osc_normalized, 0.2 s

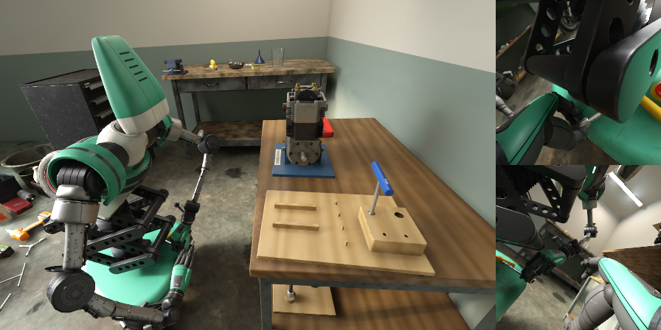R 316 -123 366, 0 81 -58, -1 58 81, 90, tips 12 1 120, 22 117 119, 4 94 129, -15 130 111, -33 115 94. L 219 42 298, -4 2 -100, 50 86 -1, 12, tips 17 -38 124, 22 -66 128, 2 -65 123, -9 -41 57, -21 -41 52. Base. Camera 695 -733 1242, -11 85 -51, 99 10 -6

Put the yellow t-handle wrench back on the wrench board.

[0.000, 0.000, 0.000, 0.000, 0.000, 0.000, -0.86, 0.000, 0.000, 0.000, 0.000, 0.000, 0.000, 0.000, 0.000, 0.000, 0.000, 0.000, 0.000, 0.000, 0.000, 0.000, 0.013, 0.001, 0.016, 0.000, 0.000, 0.000, 1.00, 0.000, 0.000, 0.000, 0.000, 0.000, 0.000, 0.000, 0.000, 0.000, 0.000, 0.000, 0.000, 0.000, 0.000, 0.000, 0.000, 0.000, 0.000]
